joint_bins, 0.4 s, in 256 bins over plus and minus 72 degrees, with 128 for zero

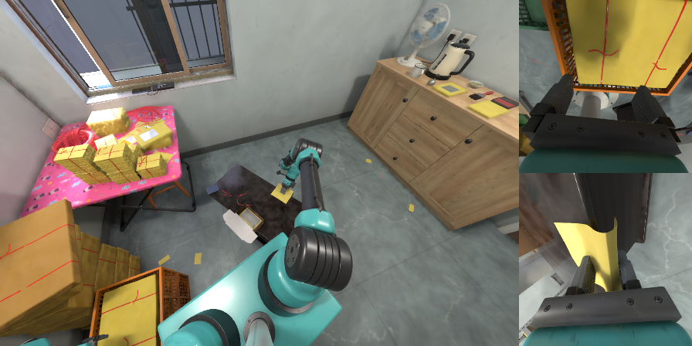R joints 45 83 61 3 53 -63, 440 -545 420, -18 55 -82, 25 -78 -57, 37. L joints 56 49 121 58 -13 -46, 227 528 607, 0 0 -100, 93 -36 0, 94. Camera 30 -42 1492, 48 -34 -81, -58 -82 0

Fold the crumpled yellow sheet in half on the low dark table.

126 124 140 122 111 134 175 128 128 128 128 128 128 255
